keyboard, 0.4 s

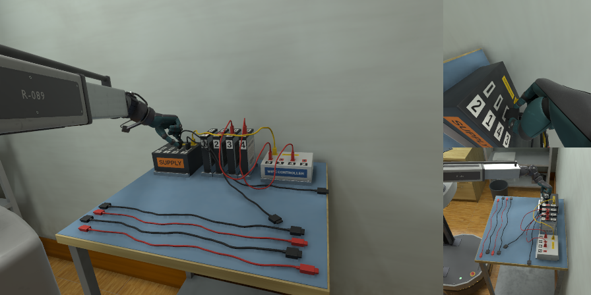R -187 274 936, 53 84 -14, 39 -9 92, 2, tips 12 32 122, 16 64 123, 7 33 70, -8 29 64, -17 31 57. Base. Camera 386, -3 31 95, 100 9 0

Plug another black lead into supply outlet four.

> a3 w1 i6 j11 x2 thumb 1 2 -1 index 0 -1 0
